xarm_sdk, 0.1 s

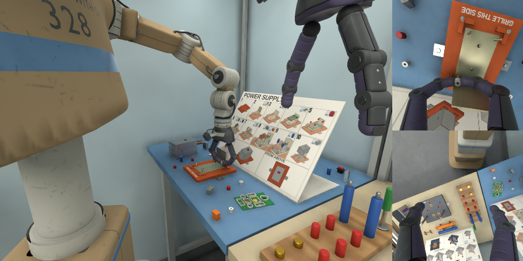R 393 -114 309, 0 0 -100, 0 100 0, 126, tips 0 -74 146, 0 74 147. L 364 339 25, 0 0 -100, -62 78 0, 6, tips 0 12 129, 0 -11 130. Base. Camera 238 -349 350, 5 96 -27, 100 -6 -3
right.set_servo_cartesian([393.2, -114.3, 309.0, -179.9, -0.1, -180.0])
right.set_gripper_position(850)
right.move_thumb(0.0, -74.4, 146.1)
right.move_index(0.0, 73.6, 146.7)
left.set_servo_cartesian([363.7, 339.3, 24.7, 179.7, 0.0, -141.7])
left.set_gripper_position(43)
left.move_thumb(0.0, 12.1, 129.0)
left.move_index(0.0, -10.8, 129.9)
base.move(0.0, 0.0, 0.0)

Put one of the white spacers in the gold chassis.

right.set_servo_cartesian([393.3, -114.4, 308.9, -179.9, -0.1, -180.0])
left.set_servo_cartesian([363.7, 339.1, 23.5, 179.8, 0.0, -141.7])
left.set_gripper_position(0)
left.move_thumb(0.0, 8.1, 126.9)
left.move_index(0.0, -4.0, 126.1)
base.move(-0.1, 0.0, 0.0)
